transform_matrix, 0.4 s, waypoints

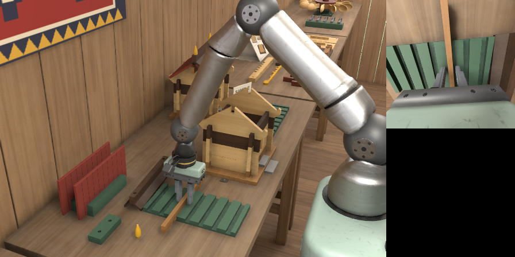R 500 -23 33, -1 0 -100, 100 -1 -1, 24. Base. Camera 74 950 787, 34 -83 -45, -92 -39 1
matrix: 0.010 1.000 -0.005 0.500 1.000 -0.010 0.000 -0.023 0.000 -0.005 -1.000 0.033; gripper: 0.024
base: 0.000 0.000 0.000

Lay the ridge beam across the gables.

matrix: 0.010 1.000 -0.005 0.500 1.000 -0.010 0.000 -0.023 0.000 -0.005 -1.000 0.032; gripper: 0.000
